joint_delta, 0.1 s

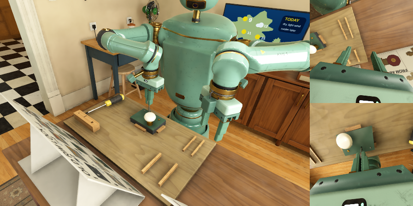R joints 104 12 -88 101 -124 113 52, 424 7 115, -1 0 -100, -1 -100 0, 4. L joints 134 53 -117 98 143 -106 43, 502 310 189, 1 -1 -100, 50 86 -1, 60. Torso joints 233. Base. Camera 938 426 551, -66 -50 -56, -62 78 4

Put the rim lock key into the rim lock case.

R493505503502500494500496 B500500500
